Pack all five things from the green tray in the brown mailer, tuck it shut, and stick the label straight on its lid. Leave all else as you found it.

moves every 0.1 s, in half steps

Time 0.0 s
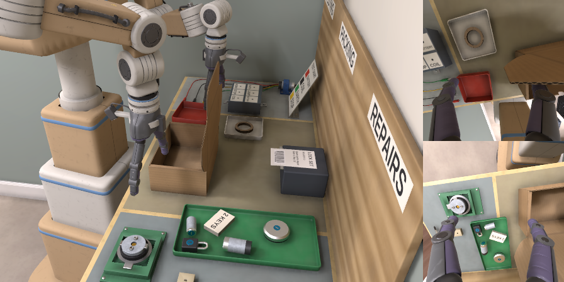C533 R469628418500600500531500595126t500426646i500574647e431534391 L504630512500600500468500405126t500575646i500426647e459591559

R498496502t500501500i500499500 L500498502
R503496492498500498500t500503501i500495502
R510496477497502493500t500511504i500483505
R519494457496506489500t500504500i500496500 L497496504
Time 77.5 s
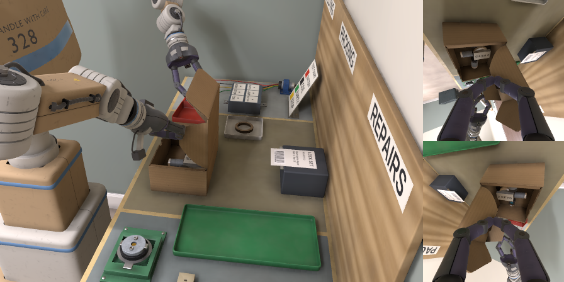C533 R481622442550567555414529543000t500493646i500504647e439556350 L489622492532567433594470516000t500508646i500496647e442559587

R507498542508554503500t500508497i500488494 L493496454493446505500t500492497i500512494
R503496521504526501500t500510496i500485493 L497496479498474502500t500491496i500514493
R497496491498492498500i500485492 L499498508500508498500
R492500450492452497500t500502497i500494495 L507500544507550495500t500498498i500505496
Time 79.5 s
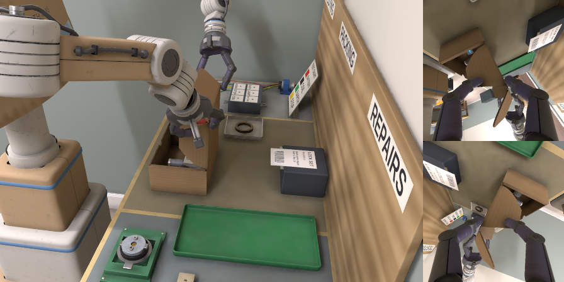C533 R496615438517577562405530489041t500471646i500528647e445541358 L504615492499577436588470463040t500529646i500472647e460550570

R504498527 L495496471
R499498516 L493496479
R499498508
Ri500499500
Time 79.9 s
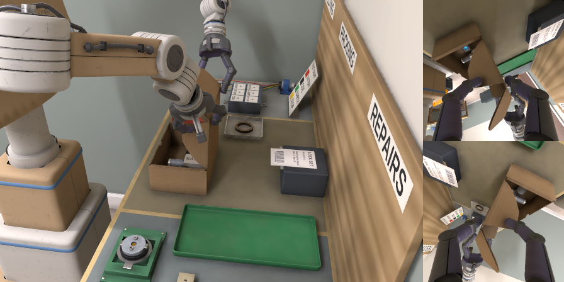C533 R497615442517577562405530489041t500471646i500529647e446542361 L503615488499577436588470463041t500529646i500471647e461549568

hold
L496498497
R496496499
hold
R493496503i500499500 L495496495i500501499
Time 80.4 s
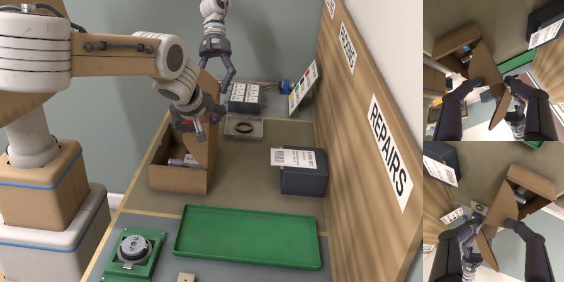C533 R497615442517577562405530490041t500471646i500528647e446542361 L503615488499577436588470463041t500529646i500472647e461550568

R489496504 L489496494
R475504506500500498500 L474502498500500498500
R463512506501500496500 L459512501499500496500
R456518507499500492500 L455518503499500494500i500501500
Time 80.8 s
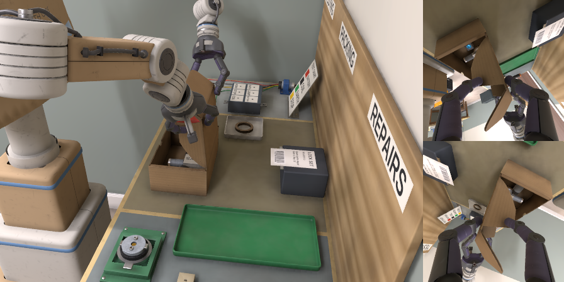C533 R491617444519576562406532489041t500471646i500528647e446543360 L498617488500576435587468463040t500529646i500472646e459551571

R458520507500500490500i500499500 L459522503499500492500i500501501
R463526506498500489500 L461526504498500489500t500498500
R463532504498500488500t500501500e495518491 L461530504498500488500t500494499i500506499
R463536504499500484500 L463534504499500484500t500492498i500509498
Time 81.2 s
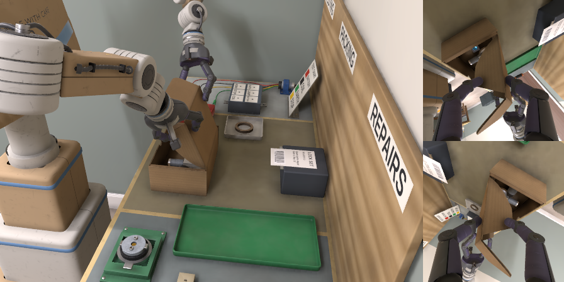C533 R484623445526575561409540489041t500471646i500528647e444546357 L491623489507575435584460463039t500529646i500473646e454555577

R463538504497500481500 L465538504497500481500
R467538503497500481500 L467540505497500481500t500494499i500506499
R471540501497500481500 L471542505497500481500t500497500i500501500
R480540499499500484500 L477542504497500483500t500498500i500499500
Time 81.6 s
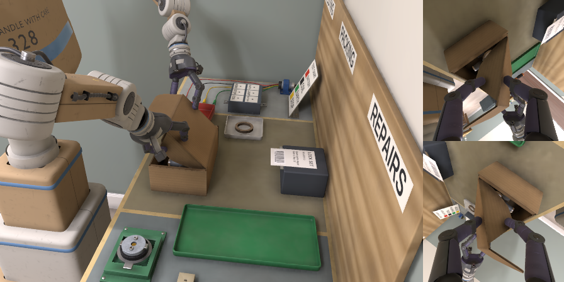C533 R478631446535573559415551488041t500471646i500528647e443553355 L485631490517572433578449464032t500526646i500477646e448560582

R484536497498500486500t500501500 L485540506498500486500t500499500i500498500
R488528496500500488500 L489532504500500490500
R494514497499498494500t500502499 L495518505499500494500t500499500
R499500496492492501500i500498499 L501502518t500499500
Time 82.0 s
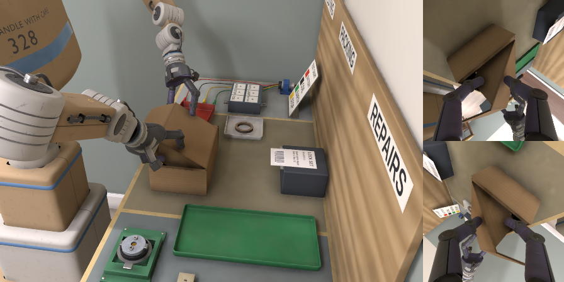C533 R477637445539571559419556486041t500471646i500529647e441560354 L483636491521570432574443464036t500527646i500474646e445564584

R503492492485482506500 L506492535t500501500
R506486491480478511500 L512480551t500502500i500498500
R506484491480478511500i500498500 L511466557500494502500t500504500i500496500
R503488492487486508500t500502500 L502440547501468516500t500508500i500491501
